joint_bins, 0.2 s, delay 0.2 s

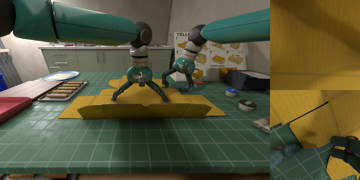R joints 85 44 -61 56 86 -73 -42, 649 -185 7, 9 23 -97, 34 91 25, 49, tips 0 -33 129, 12 32 131, -12 32 131. L joints 92 23 -71 67 73 -82 -27, 549 -18 -4, 5 -2 -100, 0 100 -2, 126, tips 0 102 125, 12 -102 129, -12 -102 129. Torso joints 431. Base. Head 0 26. Camera 193 0 218, 90 0 -43, 0 -100 0

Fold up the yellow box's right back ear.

129 127 128 128 127 128 130 98 128 128 128 128 128 128 128 128 128 128 128 128 128 128 128 128 255 128 128 128 128 128 128 128 128 128 128 128 128 128 128 128
